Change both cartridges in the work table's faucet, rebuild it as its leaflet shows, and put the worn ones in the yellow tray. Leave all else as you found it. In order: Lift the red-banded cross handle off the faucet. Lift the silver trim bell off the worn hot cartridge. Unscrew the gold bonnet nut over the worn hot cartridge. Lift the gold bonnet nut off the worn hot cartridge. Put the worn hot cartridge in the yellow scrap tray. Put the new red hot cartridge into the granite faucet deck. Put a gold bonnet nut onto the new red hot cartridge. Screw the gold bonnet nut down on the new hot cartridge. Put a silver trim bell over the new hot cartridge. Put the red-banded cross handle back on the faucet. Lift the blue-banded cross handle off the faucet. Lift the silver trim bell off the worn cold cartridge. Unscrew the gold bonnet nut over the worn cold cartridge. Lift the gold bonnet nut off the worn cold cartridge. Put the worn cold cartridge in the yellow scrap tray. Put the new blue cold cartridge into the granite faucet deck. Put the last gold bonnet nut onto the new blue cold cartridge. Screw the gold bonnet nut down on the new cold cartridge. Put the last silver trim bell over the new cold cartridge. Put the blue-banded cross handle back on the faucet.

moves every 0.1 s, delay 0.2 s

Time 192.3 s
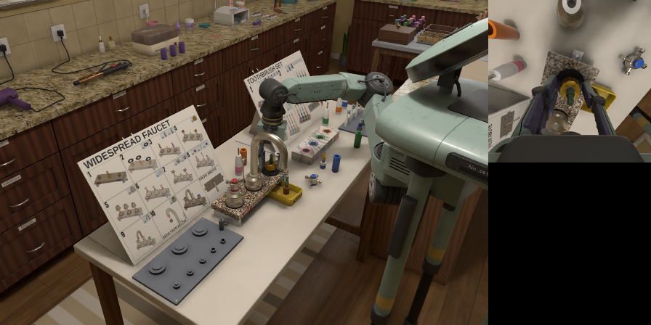C532 R521678539500600500589500455044e605628570

R500500500500552500500e500501501
R500500500500553500500e500501500
R500500500500554500500e500501500
R500500500500554500500e501496498
R500500500500553500500e500498499
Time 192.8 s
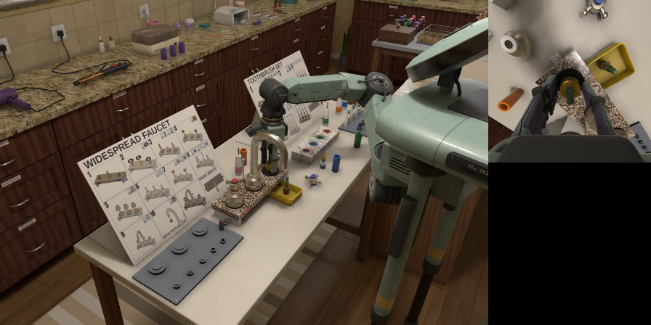C532 R521678539500600500510500400044e605629570

R500500500500553500500e499502501
R499500500500553500500e500499500
R500500500500553500500e499501500
R500500500500554500500e500501500
R500500500500552500500e499501500
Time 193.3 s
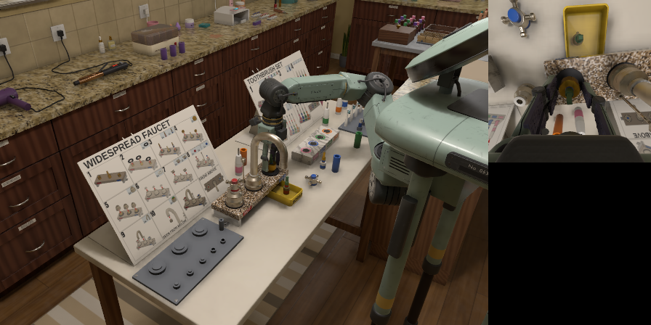C532 R521678539500600500421500439044e606628570

R500500500500553500500e499502501
R500500500500553500500e499498499
R500500500500538500500
R500500500500516500500
hold
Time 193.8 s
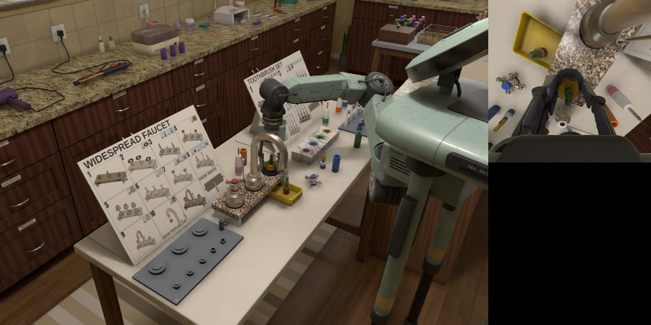C532 R521678539500600500403500524044e606628570

hold
R500500500500500500480
hold
hold
hold
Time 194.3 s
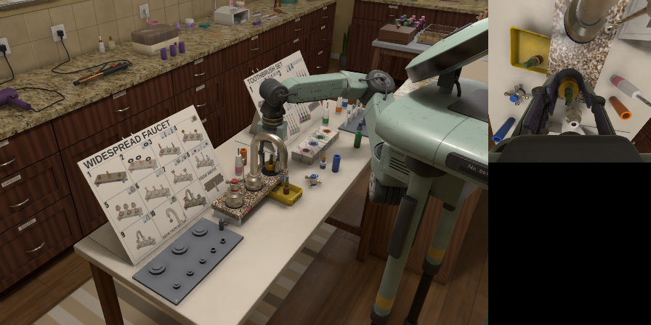C532 R521678539500600500407500538042e606627569

hold
hold
hold
hold
R499500501500493500500
